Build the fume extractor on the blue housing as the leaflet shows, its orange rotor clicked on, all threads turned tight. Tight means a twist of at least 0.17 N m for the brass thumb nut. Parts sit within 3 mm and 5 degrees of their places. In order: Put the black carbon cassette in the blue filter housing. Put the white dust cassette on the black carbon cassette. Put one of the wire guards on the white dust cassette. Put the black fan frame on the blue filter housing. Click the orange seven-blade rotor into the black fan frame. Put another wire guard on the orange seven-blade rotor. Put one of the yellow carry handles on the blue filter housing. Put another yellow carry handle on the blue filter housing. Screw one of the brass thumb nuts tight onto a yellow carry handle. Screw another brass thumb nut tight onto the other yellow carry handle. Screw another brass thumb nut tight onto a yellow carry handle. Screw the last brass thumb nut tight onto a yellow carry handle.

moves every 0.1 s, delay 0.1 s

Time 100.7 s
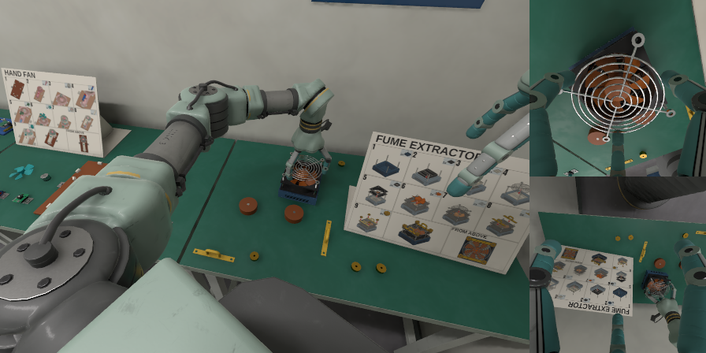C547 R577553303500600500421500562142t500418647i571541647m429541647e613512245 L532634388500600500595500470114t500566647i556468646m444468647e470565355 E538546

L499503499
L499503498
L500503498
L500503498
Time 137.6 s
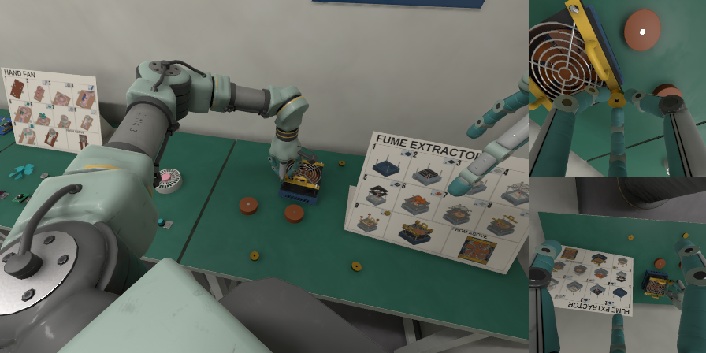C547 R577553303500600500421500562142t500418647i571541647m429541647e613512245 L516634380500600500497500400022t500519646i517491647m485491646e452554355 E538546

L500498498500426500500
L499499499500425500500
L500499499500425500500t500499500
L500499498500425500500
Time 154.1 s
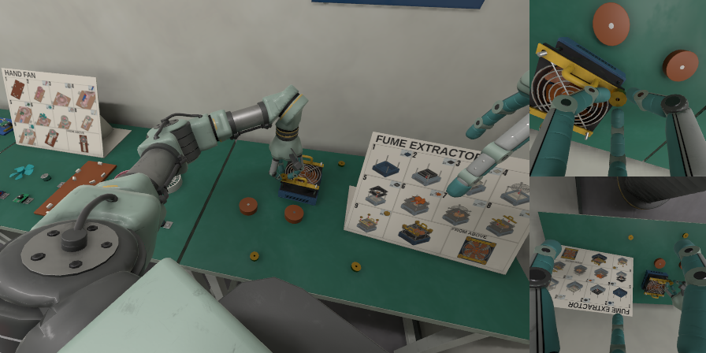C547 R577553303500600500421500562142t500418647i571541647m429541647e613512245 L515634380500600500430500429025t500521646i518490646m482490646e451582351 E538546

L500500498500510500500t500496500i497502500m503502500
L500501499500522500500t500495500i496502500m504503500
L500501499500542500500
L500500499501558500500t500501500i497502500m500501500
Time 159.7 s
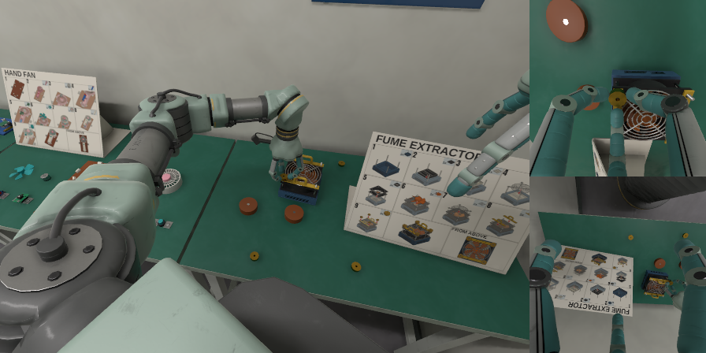C547 R577553303500600500421500562142t500418647i571541647m429541647e613512245 L516634380500600500455500590026t500521646i518489647m482489647e450571354 E538546

L500499499500423500500
L500499499500423500500
L500498499500424500500
L500498498500424500500
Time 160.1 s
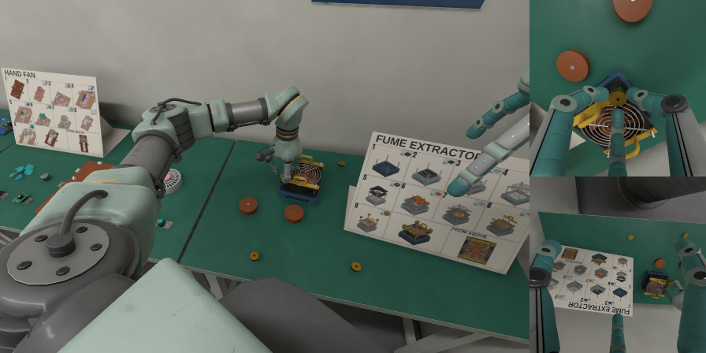C547 R577553303500600500421500562142t500418647i571541647m429541647e613512245 L516634380500600500402500521026t500521646i518489647m482489647e450575352 E538546

L500498498500424500500
L500499498500428500500
L500499498500449500500
L500499499500472500500
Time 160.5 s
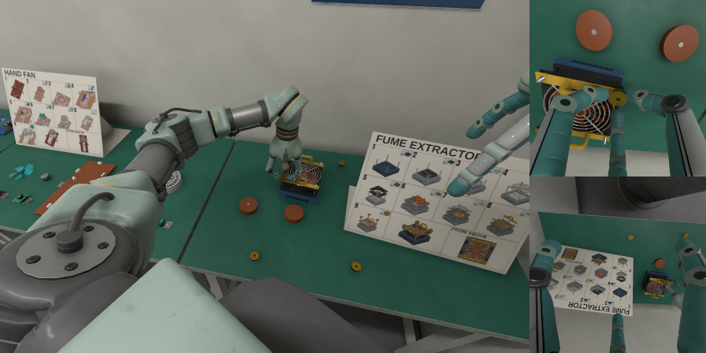C547 R577553303500600500421500562142t500418647i571541647m429541647e613512245 L516634380500600500420500440026t500521646i518490647m482489647e451580351 E538546

hold
Li500499500
hold
hold
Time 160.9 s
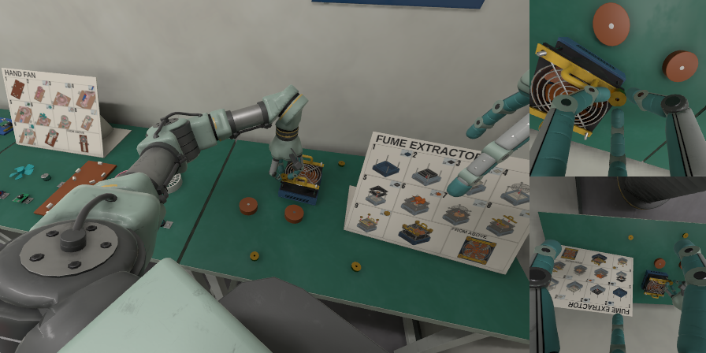C547 R577553303500600500421500562142t500418647i571541647m429541647e613512245 L515634380500600500430500429025t500521647i518491647m482489647e451581351 E538546

L500500498500510500500t500495500i496502500m504503500
L500501498500522500500
L500501498501542500500t500495500i496502500m505503500
L500500499501558501500t500499499i499500499m502501499
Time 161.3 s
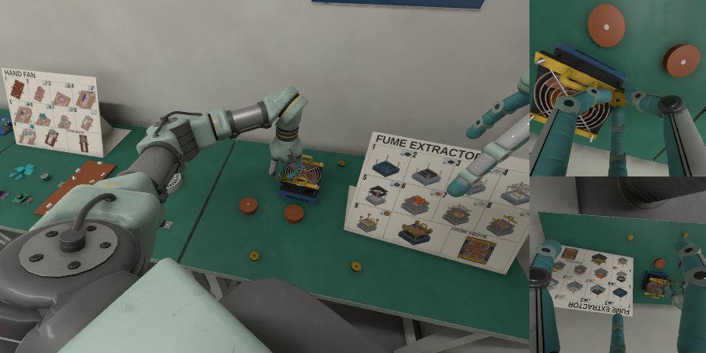C547 R577553303500600500421500562142t500418647i571541647m429541647e613512245 L516635380500600500416500445019t500517647i514491647m484492647e451580351 E538546

L500500499500570501500t500496498i495503497m506502497
L500500499500575501500t500495497i494505496m508503496
L500500498500576500500m507502497
L500499498500576500500m507501497
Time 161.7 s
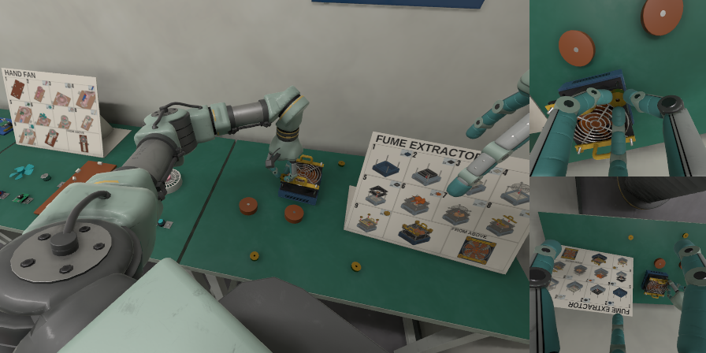C547 R577553303500600500421500562142t500418647i571541647m429541647e613512245 L516635380500600500403500525016t500516646i514492646m485493646e450574353 E538546

L500499498500576500500
L500499498500576500500t500497499
L499500498500576500500i496504498
L499501499500576500500t500498499i495503498m504502498
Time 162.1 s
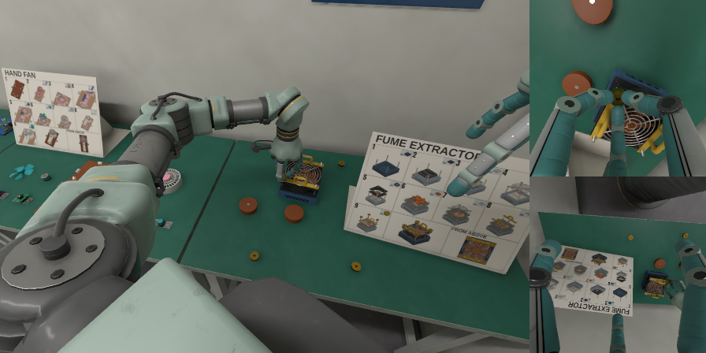C547 R577553303500600500421500562142t500418647i571541647m429541647e613512245 L516635380500600500449500586012t500514645i512493645m488493645e450571354 E538546

L499501499500576500500t500497499i494504497m505503498
L499501499500576500500t500496498i493504496m506504497
L499501500500576500500t500497499i493504497
L500501500501576500500
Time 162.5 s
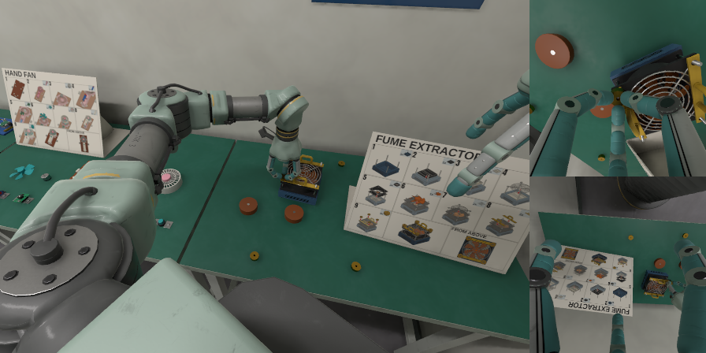C547 R577553303500600500421500562142t500418647i571541647m429541647e613512245 L516635380500600499544500590011t500513644i512492645m488494644e450565355 E538546

L500501500501576500500
L500501499501577500500
L501501499500577500500
L501501499500577500500
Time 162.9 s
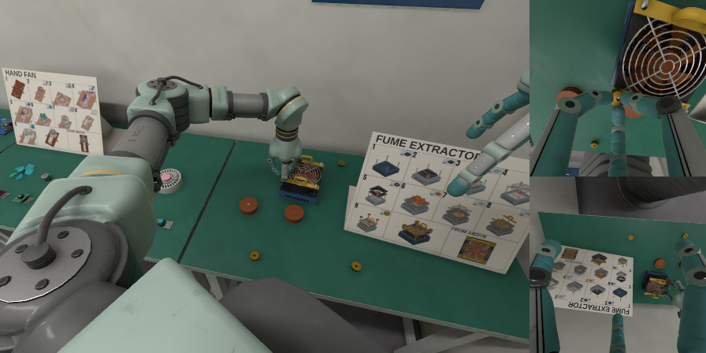C547 R577553303500600500421500562142t500418647i571541647m429541647e613512245 L515635380500600500594500533011t500513644i512492645m488494645e451562355 E538546

L501501499500576500500
L501501499501576500500
L501501498501576500500
L501501498500577500500
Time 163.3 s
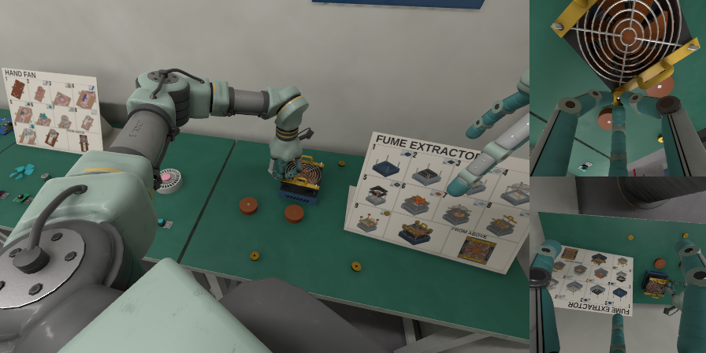C547 R577553303500600500421500562142t500418647i571541647m429541647e613512245 L515635380500600500579500439011t500513644i511491645m487494645e451557356 E538546

L501501498500577500500
L501501498500577500500
L500501497500576500500
L500501497500572500500
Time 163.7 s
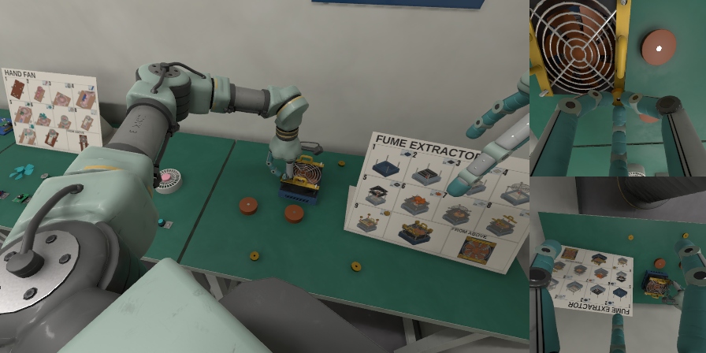C547 R577553303500600500421500562142t500418647i571541647m429541647e613512245 L516635380500600500503500400011t500513644i510491645m487495645e452554356 E538546

L500501497500552500500
hold
L500501498500511501500
hold
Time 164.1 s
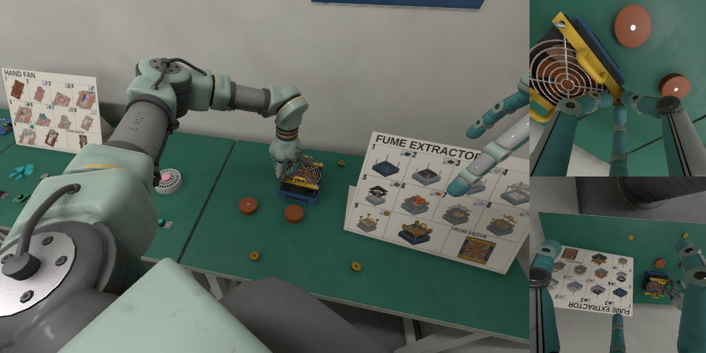C547 R577553303500600500421500562142t500418647i571541647m429541647e613512245 L516635380500600500459500409011t500513644i510490645m487496645e453553356 E538546

hold
hold
hold
L499499497500490500500t500499499i497506497m506500498
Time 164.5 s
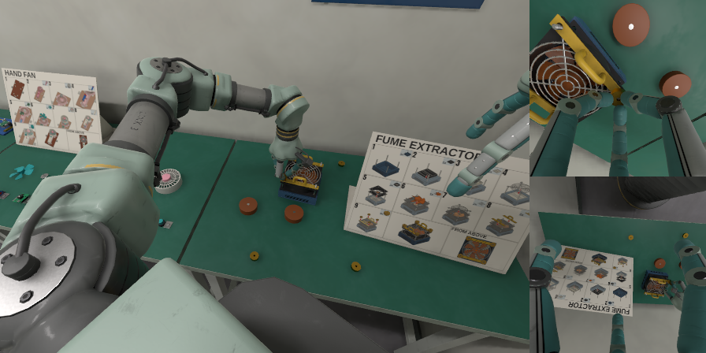C547 R577553303500600500421500562142t500418647i571541647m429541647e613512245 L516635380500600500458500409011t500513644i510490645m487496645e453553356 E538546

L499497497500478500500t500504501i503502499m500497500
L499497497500459500500t500510502i509498501m494493502
L500497497500444500500t500512502i510496501m491493502
L500497498500433500500i509496502m491494502
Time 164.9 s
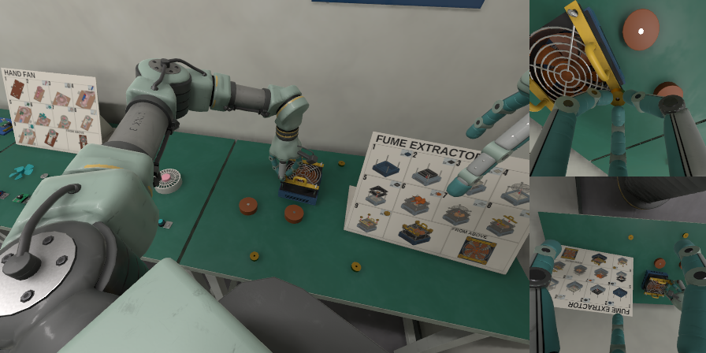C547 R577553303500600500421500562142t500418647i571541647m429541647e613512245 L515634380500600500495500400024t500521646i517490646m484491646e452554355 E538546

L501498498500432500500t500504501
L500501499500441500500
L500503499500454500500
L500505499501469500500
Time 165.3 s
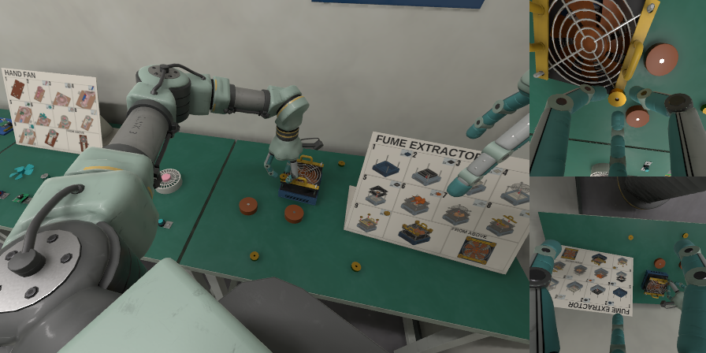C547 R577553303500600500421500562142t500418647i571541647m429541647e613512245 L516635380500600499561500421034t500525647i522488647m478487647e452556356 E538546

L500506499501481500500
L500504498
hold
L500499498500499500500
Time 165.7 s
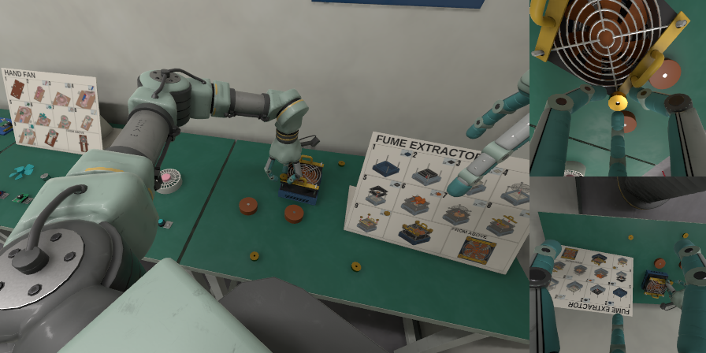C547 R577553303500600500421500562142t500418647i571541647m429541647e613512245 L515637380500600500573500432034t500525647i522488647m478487647e452558355 E538546

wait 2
Lt500495500i496502500m504502500
L500499499t500494500i495502500m505503500
Lt500494500i495502500
Lt500494500i495503500m505503500
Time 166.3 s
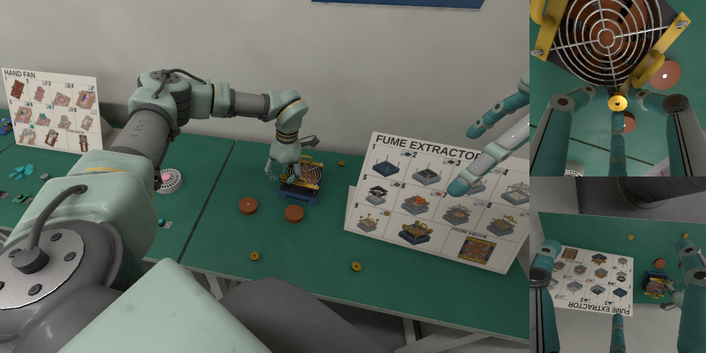C547 R577553303500600500421500562142t500418647i571541647m429541647e613512245 L515637380500600500574500432027t500521647i519489647m481489647e452558355 E538546

Lt500494500i495503500m505503500
Lt500499500i495503500m505503500
Lt500496498i496502498m504503498
Lt500490495i489507494m512507493
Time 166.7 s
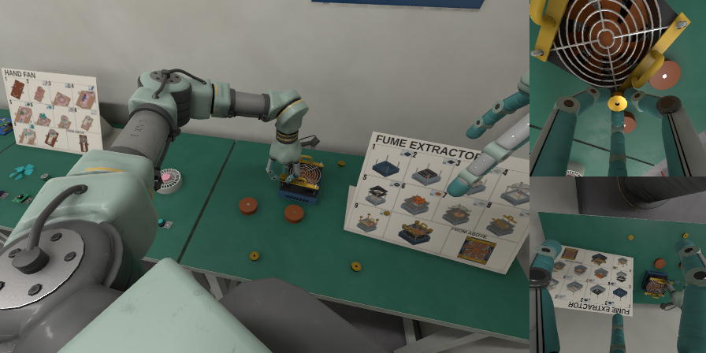C547 R577553303500600500421500562142t500418647i571541647m429541647e613512245 L515637380500600500573500432021t500518648i515491648m484491648e452558356 E538546

Lt500484492i483510489m518510489
Lt500483491i481511488m520511488
L500498498500503500500
L500498499500516500500t500484492m519510489
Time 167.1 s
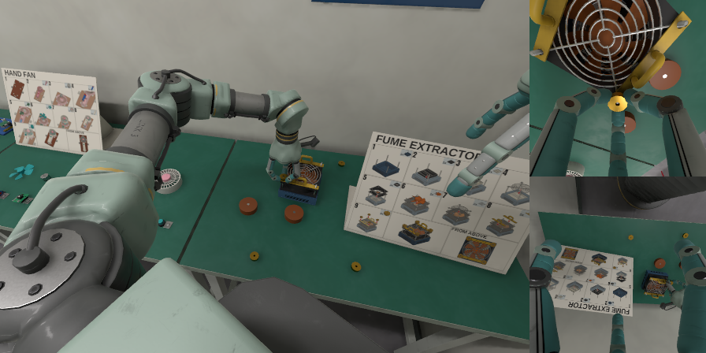C547 R577553303500600500421500562142t500418647i571541647m429541647e613512245 L515637380500600500573500432018t500517646i514491646m485492647e452558355 E538546

L500498499500531500500
L500498499500543500500
L500498498500545500500i483513489m521507489
L500498498500533500500i485515489
